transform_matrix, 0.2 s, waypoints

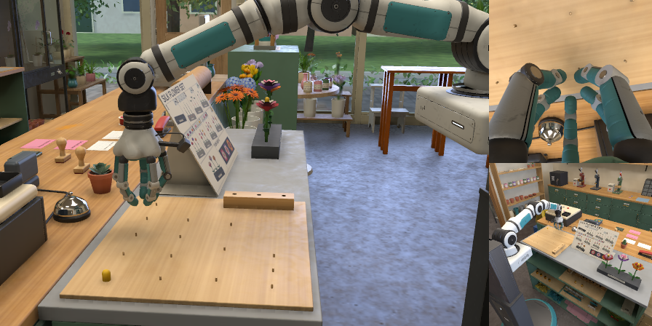R 792 49 95, 0 0 -100, 95 31 0, 29, tips 0 -22 147, 21 -7 147, 13 18 147, -13 18 147, -21 -7 147. Base. Camera 632 1118 484, -5 -96 -29, -100 5 1
matrix: -0.307 0.952 0.002 0.792 0.952 0.307 0.005 0.049 0.004 0.004 -1.000 0.095; gripper: 0.029; thumb: 0.000 -0.022 0.147; index: 0.021 -0.007 0.147; middle: 0.013 0.018 0.147; ring: -0.013 0.018 0.147; little: -0.021 -0.007 0.147
base: 0.000 0.000 0.000

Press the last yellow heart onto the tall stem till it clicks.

matrix: -0.308 0.951 0.002 0.792 0.951 0.308 0.003 0.050 0.002 0.003 -1.000 0.094; thumb: 0.000 -0.023 0.147; middle: 0.014 0.018 0.147; little: -0.022 -0.007 0.147
base: 0.005 0.040 -0.016
